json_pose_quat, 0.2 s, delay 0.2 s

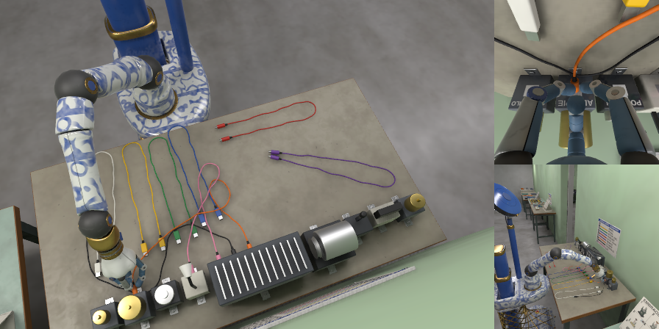R 694 -197 49, 55 1 -84, 41 87 28, 14, tips 0 -10 141, 12 8 145, 17 -10 95. Base. Camera 859 55 1086, -37 15 -92, 33 94 2
{"arm": {"position": [0.694, -0.197, 0.049], "rotation": [0.274, 0.242, 0.927, 0.080], "gripper": 0.014, "thumb": [0.000, -0.010, 0.141], "index": [0.012, 0.008, 0.145], "middle": [0.017, -0.010, 0.095]}, "base": [0.000, 0.000, 0.000]}

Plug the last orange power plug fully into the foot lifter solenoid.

{"arm": {"position": [0.694, -0.198, 0.047], "gripper": 0.036, "thumb": [0.000, -0.023, 0.140], "index": [0.029, 0.017, 0.147], "middle": [0.017, -0.011, 0.095]}}
